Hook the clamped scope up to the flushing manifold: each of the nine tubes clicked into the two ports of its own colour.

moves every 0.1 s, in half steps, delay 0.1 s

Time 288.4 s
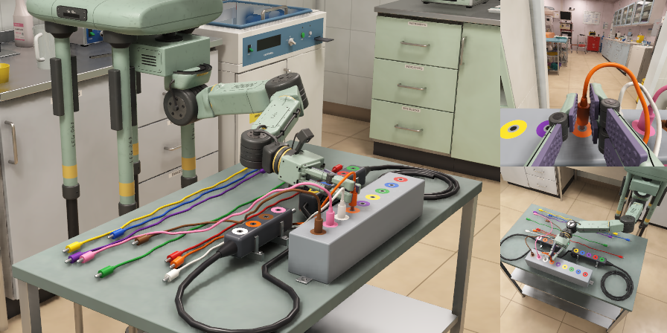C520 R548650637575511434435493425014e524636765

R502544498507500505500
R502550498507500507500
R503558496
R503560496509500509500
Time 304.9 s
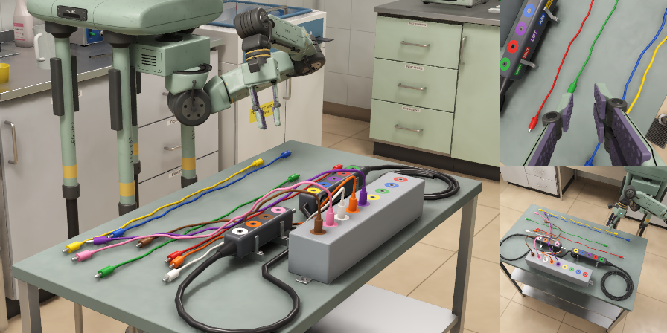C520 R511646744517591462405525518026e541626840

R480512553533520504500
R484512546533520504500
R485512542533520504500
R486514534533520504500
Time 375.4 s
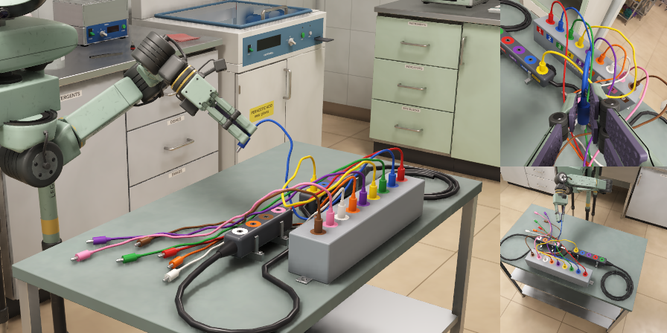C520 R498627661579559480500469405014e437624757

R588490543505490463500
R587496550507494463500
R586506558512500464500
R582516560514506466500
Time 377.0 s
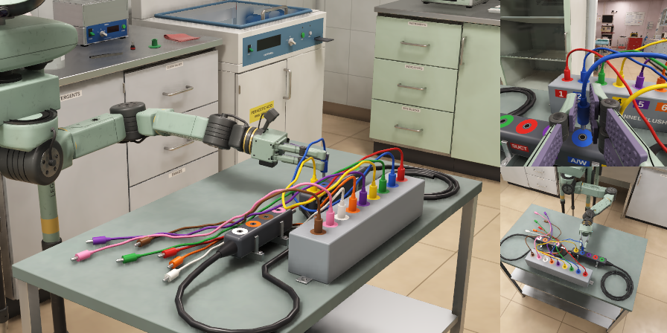C520 R538651688591511460460499408014e421657777

hold
hold
R502512500502502502500
R502522500502502504500
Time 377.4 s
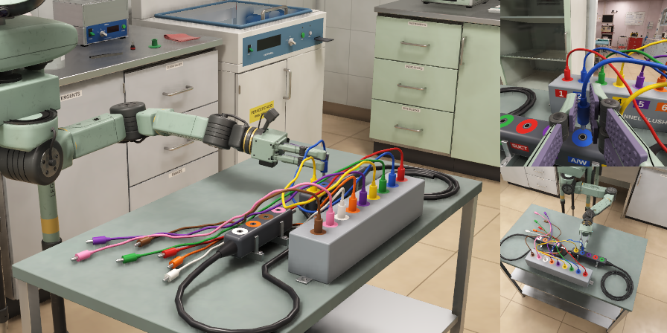C520 R538651688591511460460499408014e421657777

R502522500
R502518500
R502520500
R500526500500500502500e502526498
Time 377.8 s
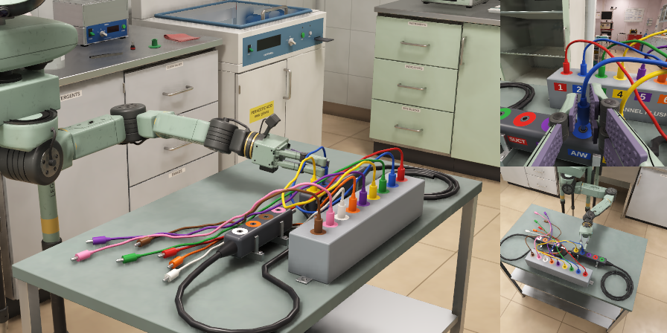C520 R538656687590513460459499409014e421659777

R500530500502500504500e502524498
R504534499503500508500e502522498
R504540499503498510500e505508495
R506548499503498512500
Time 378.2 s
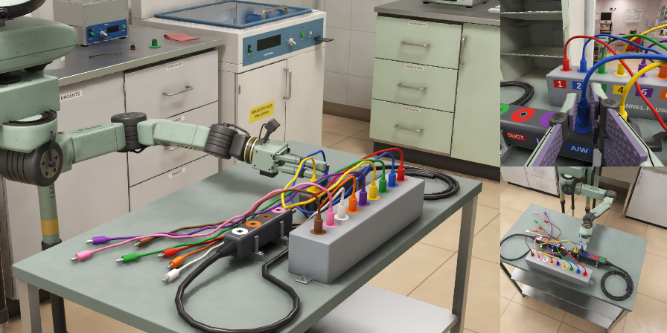C520 R538658687590512459459500409014e422665777

R506546499
hold
hold
R504516499503500506500
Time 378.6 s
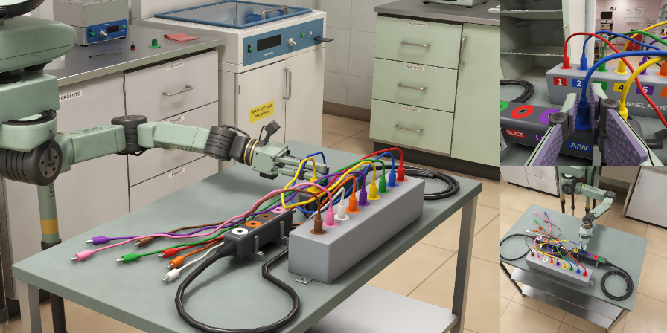C520 R538659687591513460459500409014e422666777

R502496500500500502500
R500492500
R500492500502500500512
hold
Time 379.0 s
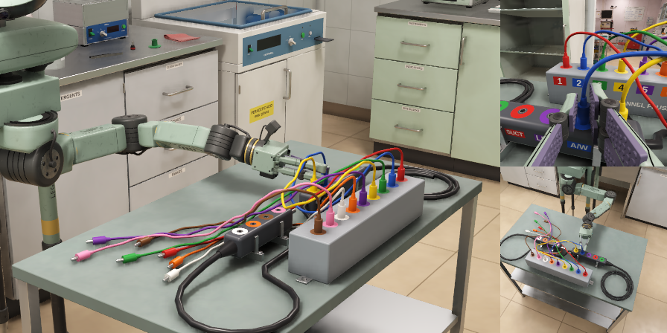C520 R538659687590514460459500409015e422665777

hold
hold
hold
hold
R485498506
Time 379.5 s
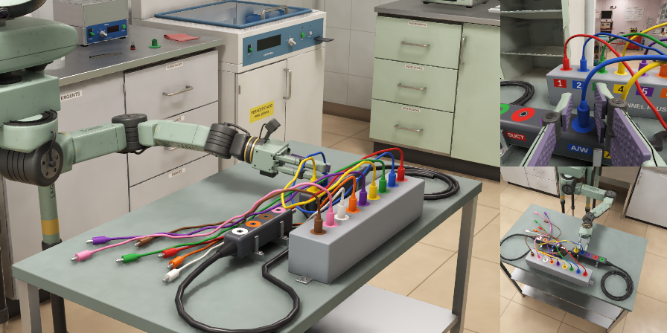C520 R538658687591513460459501409026e422665777

R466492514500498500500e470492518
R450462522498486502500e468478520
R441432526499474504500e479460513
R434418522497466506500
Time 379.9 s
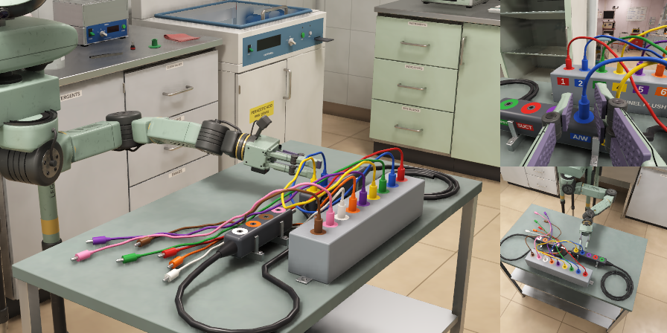C520 R532655690592513463463500407026e417663780

R436422518495462507500e507436495
R437428512493462509500
R438434504489464511500
R439442496486468514500
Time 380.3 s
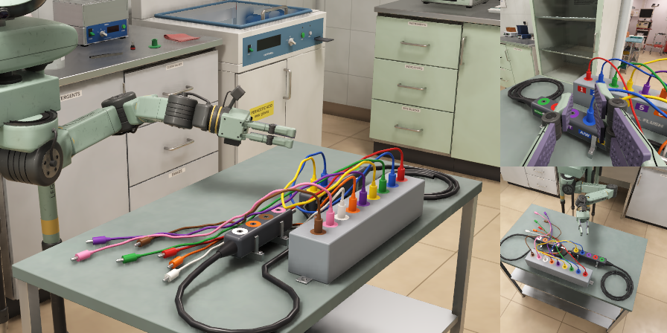C520 R518638694598517487488495401026e417650779

R440452487484470518500
R439462477481476523500e533430462
R435470468477482527500e531436460
R434478460478492531500
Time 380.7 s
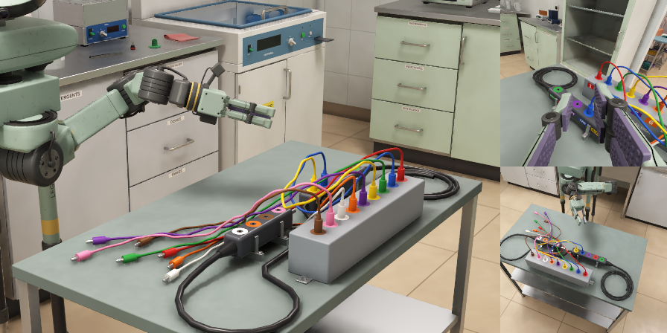C520 R505628692595529505510484402026e423636773

R436486456480498533500
R435490450480502535500
R433492446480506537500
R431494448484510534500e501456476
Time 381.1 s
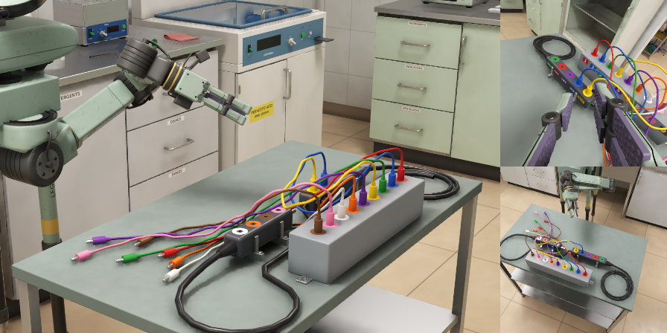C520 R491624683586551502518472406026e429628765

R427496447484510534500e495454478
R423496445486510536500
R420500442489514538500
R418502440491514537500
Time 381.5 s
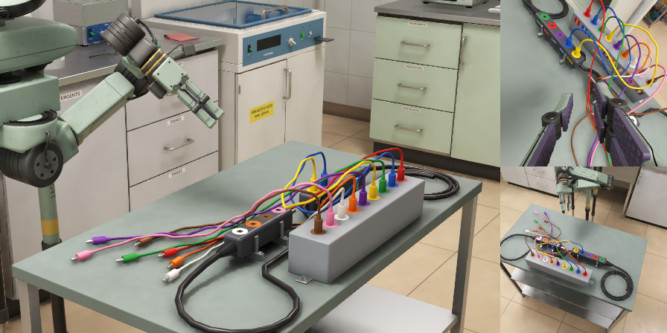C520 R476623673570570490520467408026e431620760

R412502441493514537500
R408506439495512539500
R408510439497510539500
R406518439501510540500
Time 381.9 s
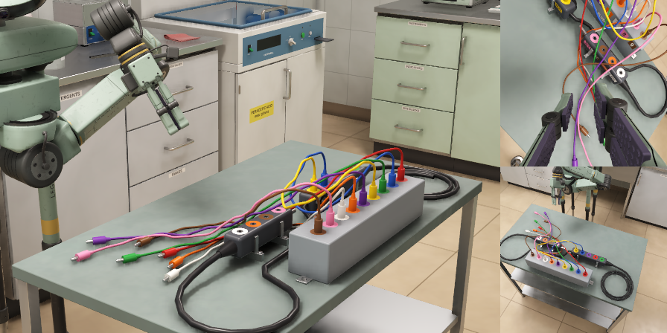C520 R460624662551584481520467408026e436615752

R404524440503508540500e533482439
R406534443505504540500e540494432
R415544448509502539500e534496437
R428558457513500539500e527498446
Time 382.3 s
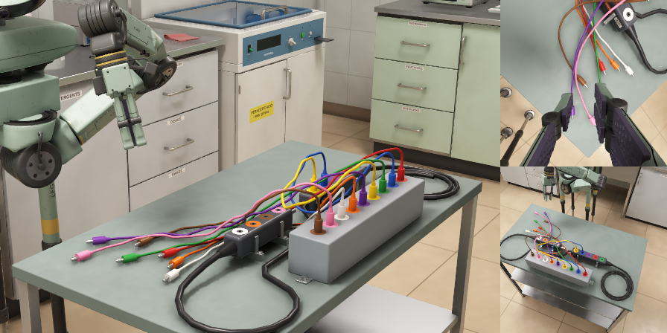C520 R438630648522596481524476406026e442611739

R439574463515496536500e526506454
R457590475516492534500e532524464
R470594484516492530500e538544469
R485560492508494519500e528536482
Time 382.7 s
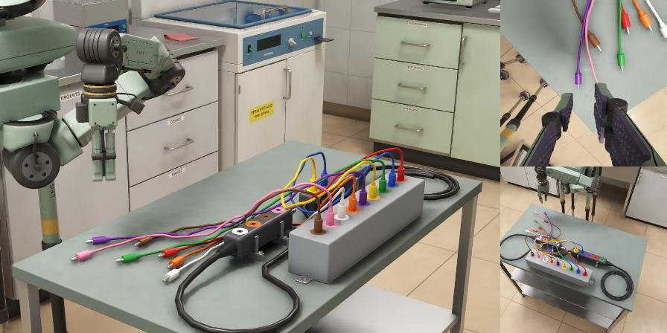C520 R425645641497600492531494405026e447612729

R494524497503498508500
hold
hold
R502498500
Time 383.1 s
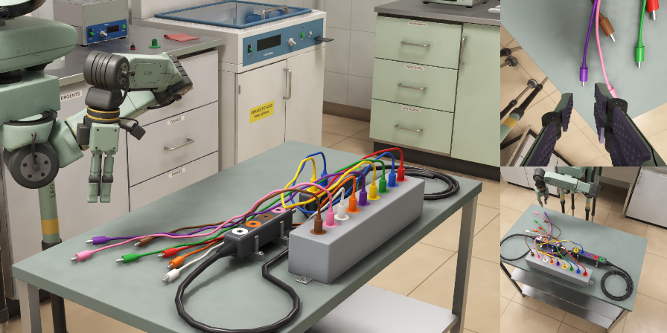C520 R423653640488599496533500406026e451617726

hold
R509522505500502500497
R523564509500506500500
R525588509498506500500
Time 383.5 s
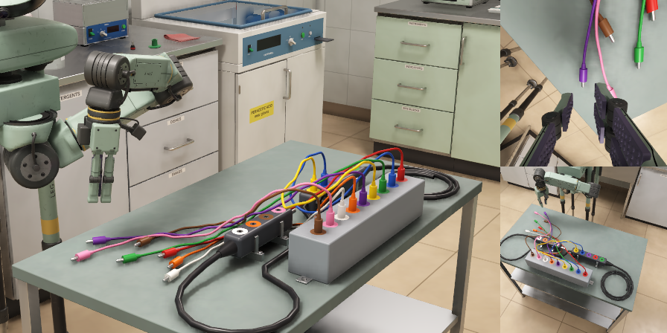C520 R423654640488599496533500406026e451618727

R513590506
R502572502e511536509
R500554500
R500534500
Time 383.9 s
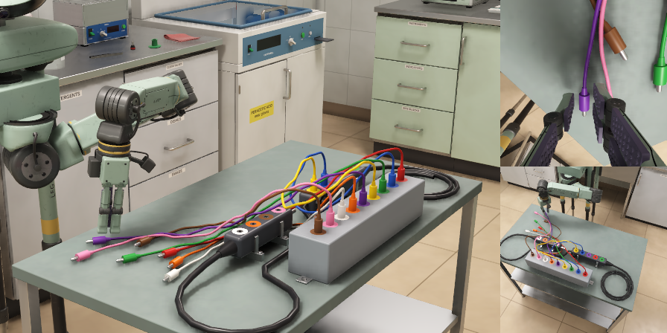C520 R427672641488599496530500405023e454627731

R500518500
R500510500
hold
R500502500500500500477
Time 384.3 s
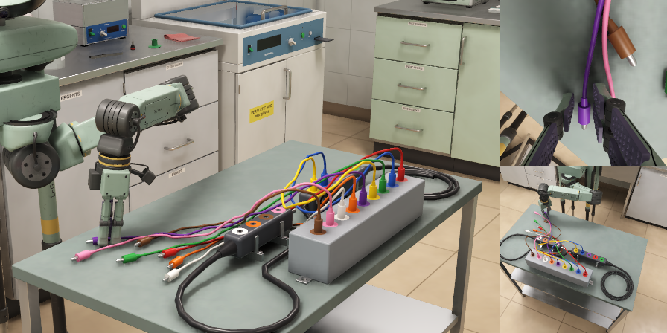C520 R427677641488599496530499405023e455629731

hold
hold
hold
hold
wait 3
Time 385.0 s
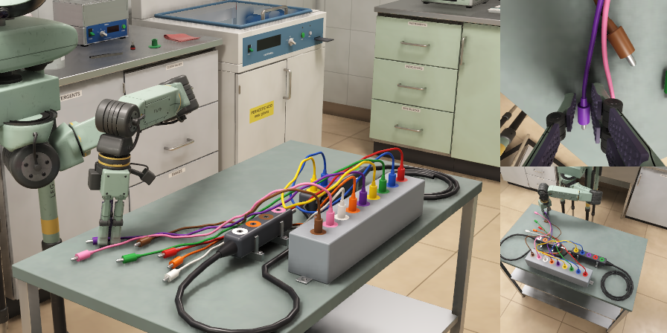C520 R427677641488599495530499405016e455629731

hold
hold
hold
hold
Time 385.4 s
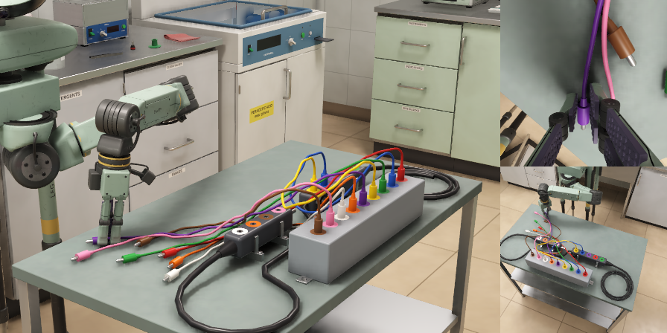C520 R427677641488599495530499405015e455629731

hold
hold
R500480500
R502454502500502498500
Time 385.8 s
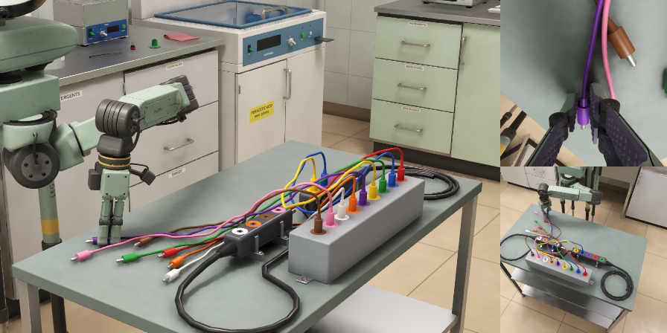C520 R427677641488599496530499405014e455629731

R510424503495504489500
R521404505489506477500e478460515
R535400510486506470500e475466523
R550404516486504466500e472474532
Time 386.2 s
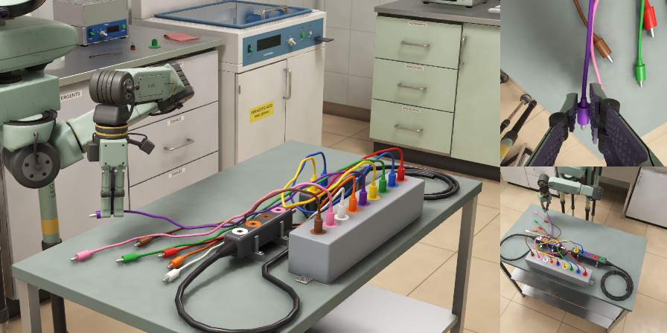C520 R430660642499600490526491404014e452623732

R567418522485502464500
R580428524487502463500
R590438529491498463500
R597446532493496461500
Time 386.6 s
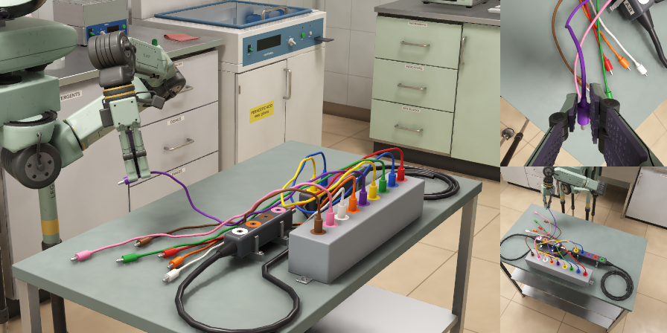C520 R445643647524595480520475405014e446619740

R601454536493494461500
R600464538495494460500
R602468540499492460500
R604470541501492460500
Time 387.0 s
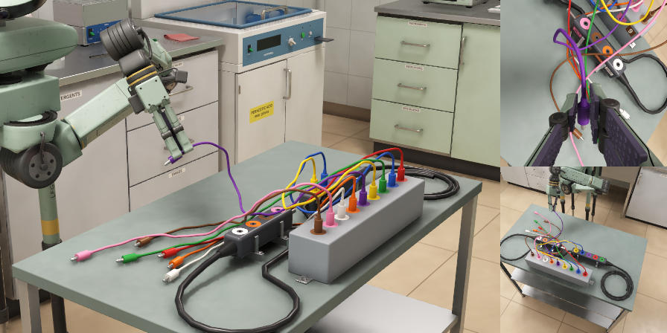C520 R466633654550583478516466407014e441621748

R602476542501490460500e486520532
R600480544503490461500
R601482546505490461500
R601484548507492461500
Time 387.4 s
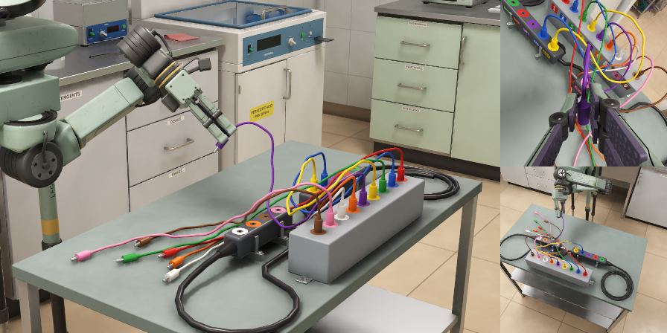C520 R488628663573566483512464408014e438624755

R601488550509492461500
R599490552511492462500
R597494552514496464500
R596498554516498464500
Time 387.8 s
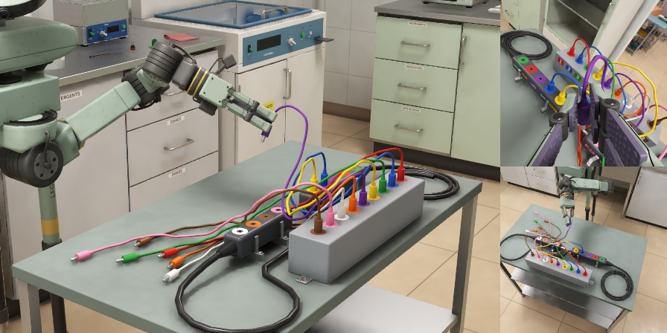C520 R509625674589545492508468406014e434628761

R596504558518502465500
R594514559518506467500e480542533
R590528559519514471500
R579542554521520475500
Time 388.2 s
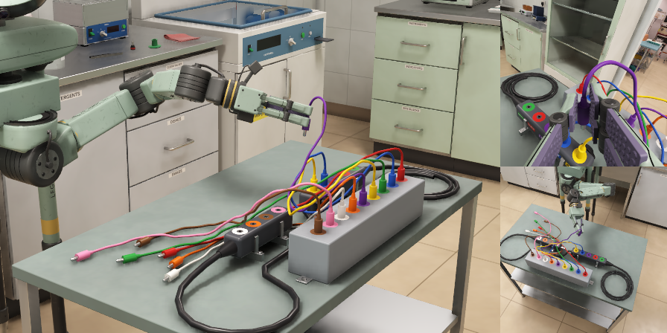C520 R530626686597524494499479402014e431635767

R568562546520526481500
R553580534517532488500e466568535
R533594522515534490500e464562531
R518598514511534495500e467552524
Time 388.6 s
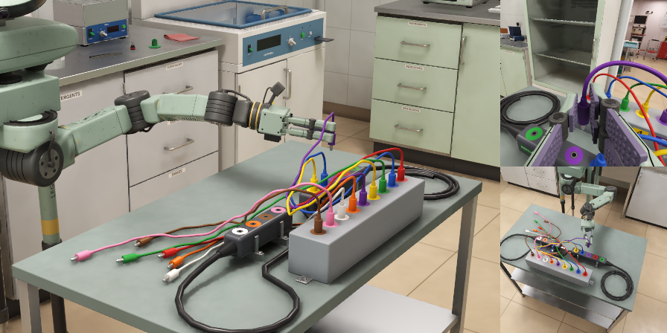C520 R543640696597513478478494403014e426649774

R509570505506522497500e478528515
Re493508505
hold
hold
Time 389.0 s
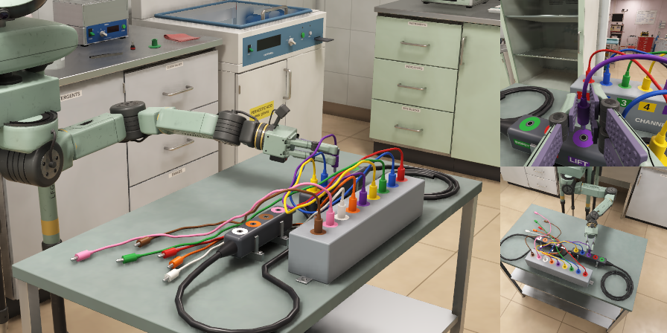C520 R545651697593512466466498406014e421657777

hold
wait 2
R502500500
hold
hold
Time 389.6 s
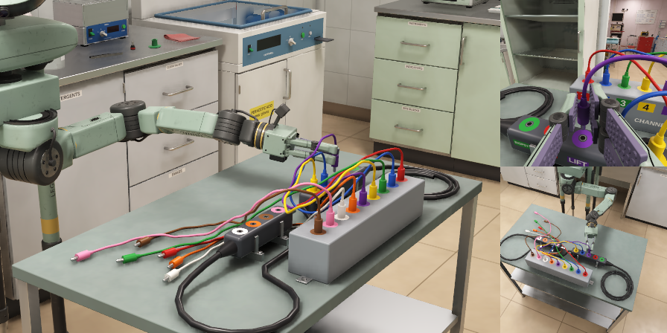C520 R545651696593512466466498406014e421656777

hold
R498512500500500502500
R496524501502502502500
R498526500
R500520500
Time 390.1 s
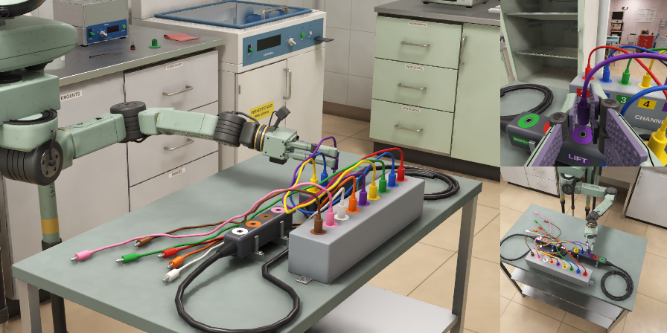C520 R545654696593513466466499406014e421658777

R500520498500500502500
R500526498
R502534500501500506500
R504538499501500510500e502492500
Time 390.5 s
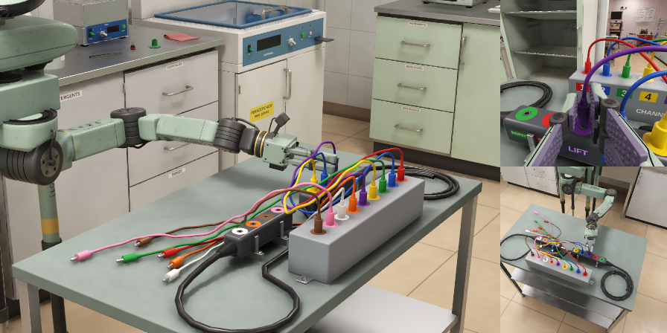C520 R545657696593512465465499406014e421662777

R504544499e502486500
R504552499503498512500e502490500
R506552499e504496498
hold
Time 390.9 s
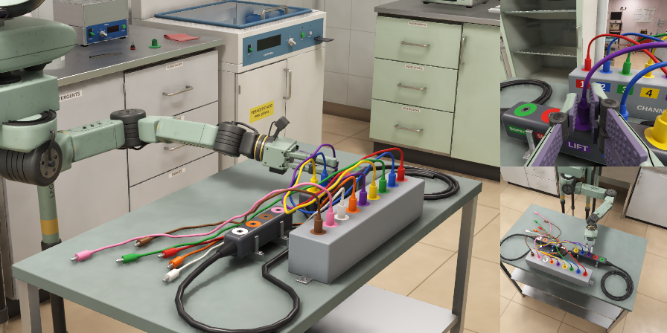C520 R545659696593513465465499406014e421662777

hold
hold
R502520500501500508500
R500498500500500502500
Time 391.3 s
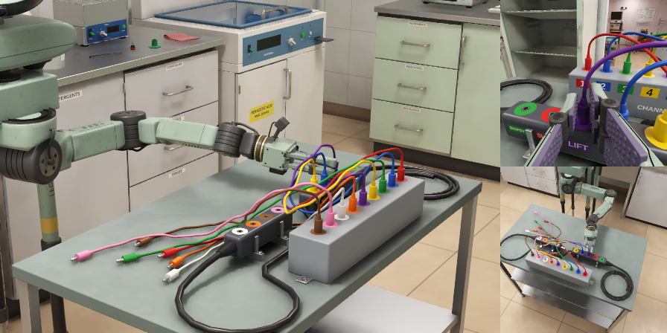C520 R545659696593513465465499406014e421663777

R500494500
R498492500502500500512
hold
hold
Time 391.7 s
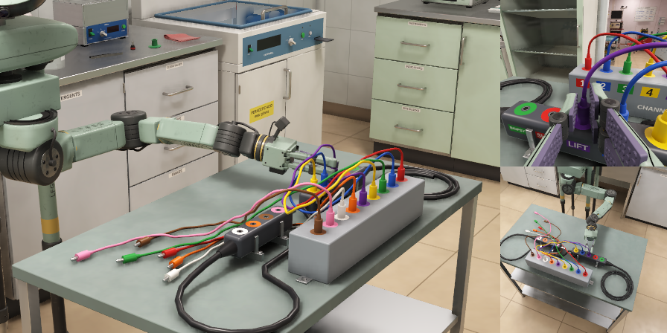C520 R545658696593513465465500406017e421663777

hold
R502504500
hold
hold
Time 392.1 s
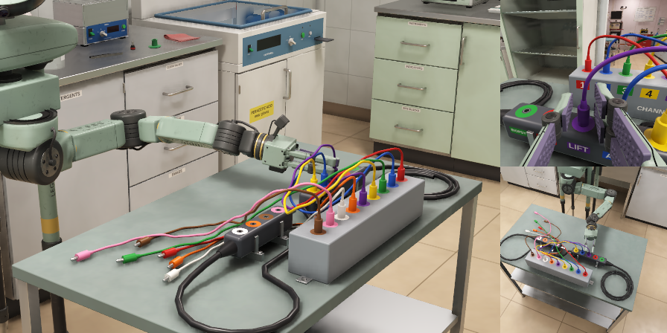C520 R545658696593513465465500406026e421662777

hold
R483498506
R465490512498500500500e472494516
R454460516494490501500e472482516
R447430515492480503500e479468513
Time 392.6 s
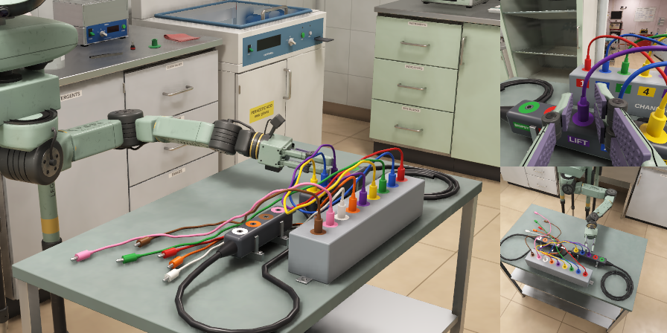C520 R541657698593513465465499406026e418662779

R441416509490476503500
R438414506487474506500e494456503
R435416498483472506500e503442496
R432422488481472508500
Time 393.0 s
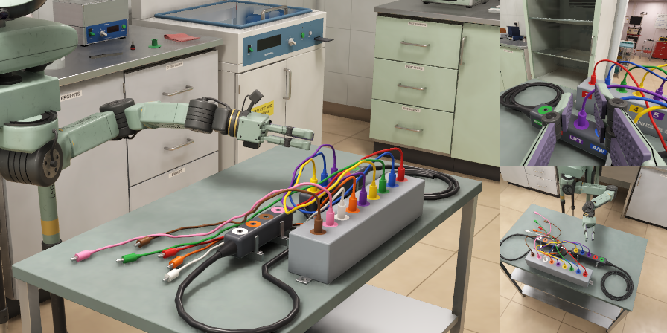C520 R529641700597513480481491402026e415655781

R431432477477472511500
R431442466475474513500
R432452456474480515500e538434463
R431460448472484518500
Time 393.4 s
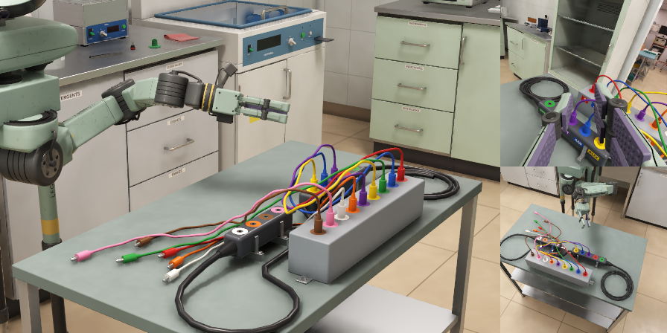C520 R514626696598519497501475403026e419642777

R430470440472486522500
R431478434473490524500
R433482430473496528500
R433488432475500527500
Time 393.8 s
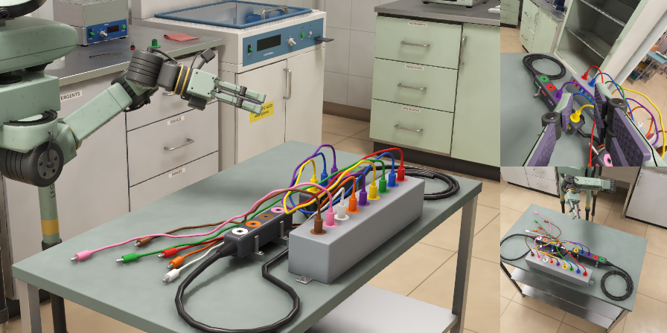C520 R499620684594533501516458411026e428630768

R431490430475502529500e534460447
R429494430478504531500
R429494432480506533500
R427496433482506533500
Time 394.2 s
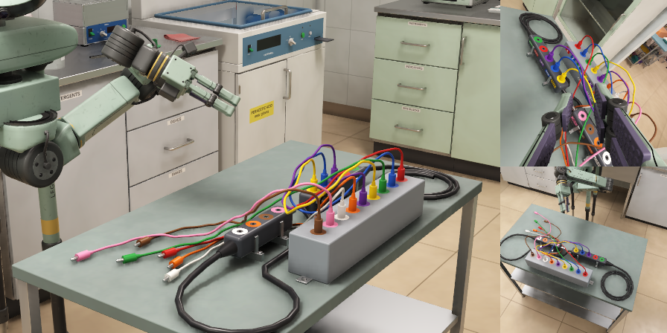C520 R485617670585552492525447419026e435622757

R423498431484506534500
R421498431486508534500
R421500433486508534500
R417502436488508536500
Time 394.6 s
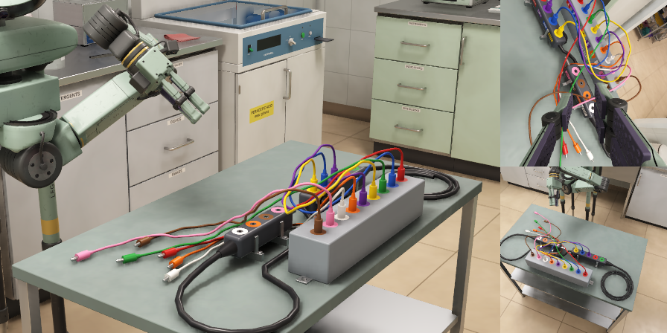C520 R468617656570569482534445424026e441616746

R415506436492506535500e521478439
R413508436495506537500
R414514438497504537500
R412520441499504538500
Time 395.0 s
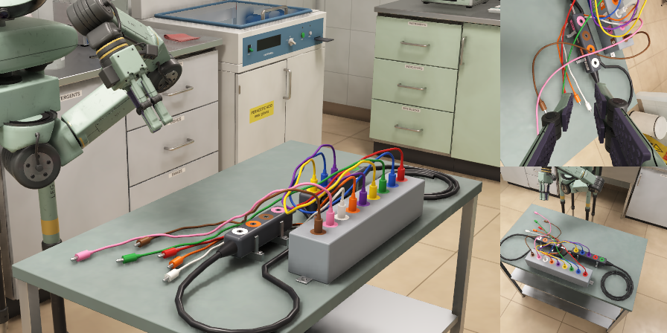C520 R450618642549583474545451425026e444611733

R414530444503500538500
R421538449505498538500e513490442
R428550455506496535500e517500445
R436562460508494535500
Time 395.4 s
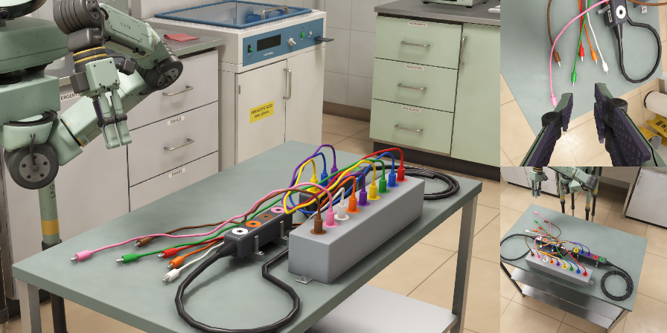C520 R431624630525594476556466425026e446606720

R448576468512490533500
R457590475514488532500
R472600483514488529500e527536476
R485598490511488525500e528544484
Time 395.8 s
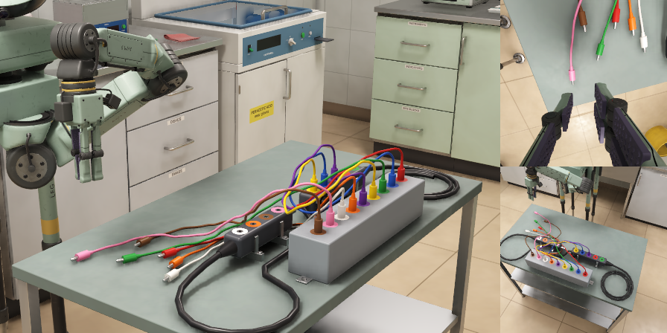C520 R419639623503599486567487427026e450608712

R494560497506492515500
R498522500
hold
hold
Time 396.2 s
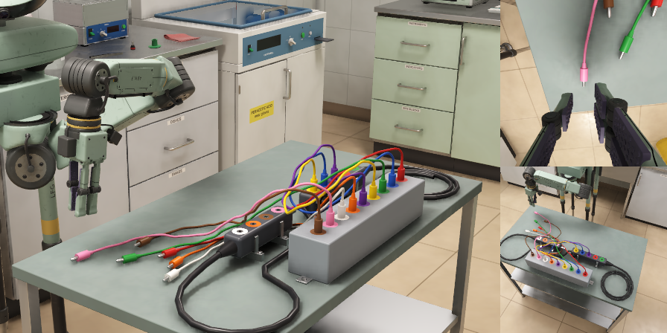C520 R417653622491599491572500431026e454614710

R513542510500502500500
R523584519
R518594516500502500500
R505580505e515536508
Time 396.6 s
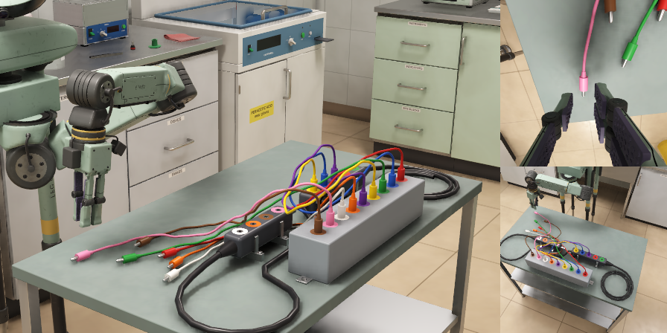C520 R420662624491599491572500430026e455619713

R500560500e512528498
R500544500
R500528500
R500514500
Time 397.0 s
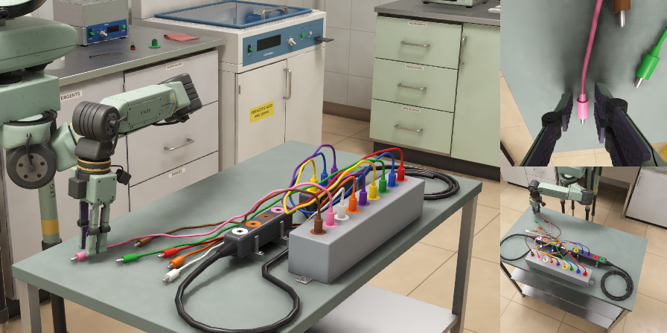C520 R420676625492599491571500430026e458625714

R500504500
R500504500500500500474
hold
hold
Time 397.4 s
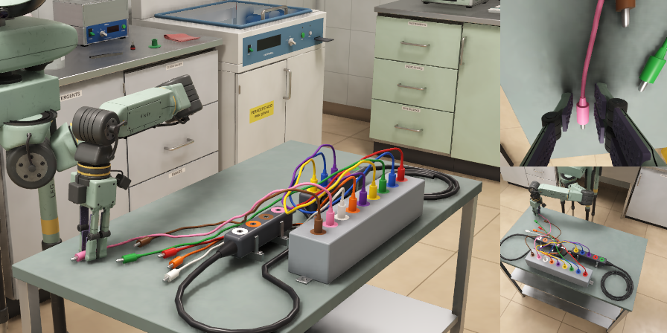C520 R420677625492599491571499430026e458625714

hold
hold
hold
hold
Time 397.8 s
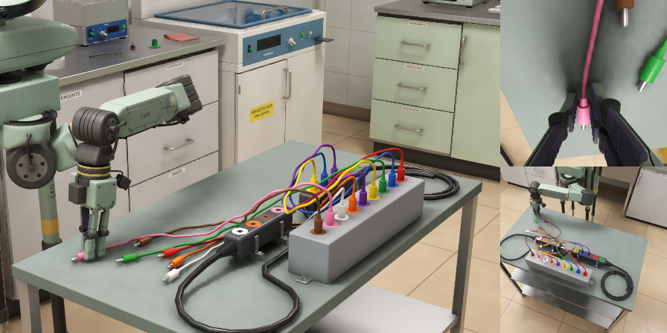C520 R420677625492599491571499430015e458625714

hold
hold
hold
R498480502
